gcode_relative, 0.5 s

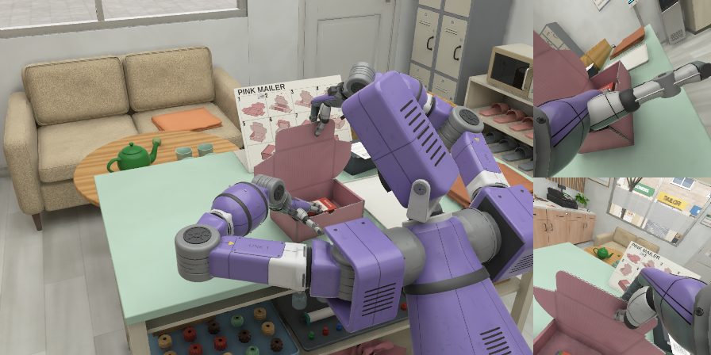R 633 4 1076, 5 22 -97, 99 11 7, 0, tips 16 37 124, 20 49 125, 6 50 125, -13 49 122. L 479 124 846, 5 -5 -100, -44 90 -6, 96, tips 122 -2 32, 25 -142 99, 4 -157 97, -18 -145 98. Base. Camera -591 642 1679, 81 -32 -48, -37 -93 -1

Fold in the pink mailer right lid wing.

T1 G91 G1 X-8.4 Y-2.0 Z-2.7 A1.8 B-19.2 C-0.6 S0.0
T2 M100 (index) 2.0 0.3 0.1
T2 M100 (middle) 3.4 0.1 0.1
T2 M100 (ring) 4.4 2.6 2.9
